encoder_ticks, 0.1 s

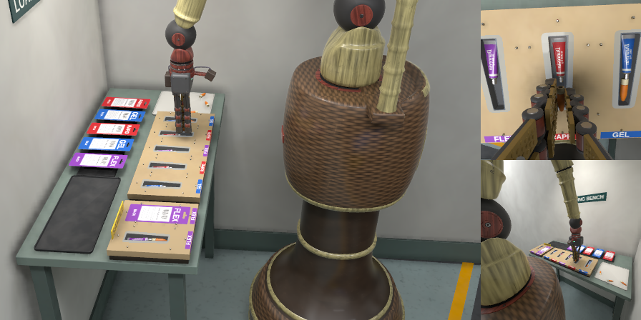R joints 4 16 46 99 0 20 -1, 489 -30 60, -1 0 -100, -4 -100 0, 9. Torso joints 237. Camera 339 1397 871, -1 -84 -54, -100 -1 3
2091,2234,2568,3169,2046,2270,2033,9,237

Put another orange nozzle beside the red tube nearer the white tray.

2090,2237,2569,3167,2046,2268,2034,8,237
